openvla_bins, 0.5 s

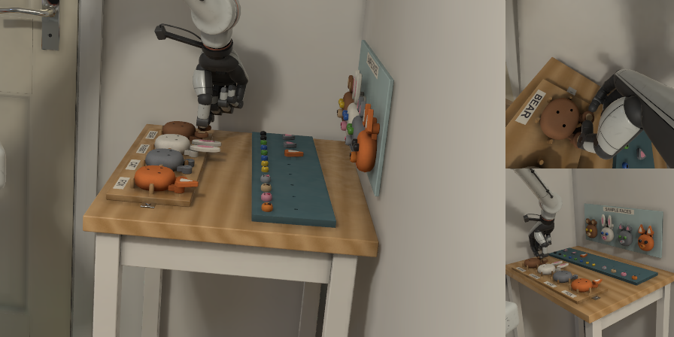R -104 -88 1857, -10 98 18, 12 -17 98, 11, tips 25 43 154, 25 88 156, 9 63 92, -14 60 81, -31 58 74. Base. Camera 460, 8 -96 -28

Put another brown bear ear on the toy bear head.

128 129 128 128 128 128 23 128 124 129 127 131 129 128 128 128 128 128 128 128 128 128 128 128 128
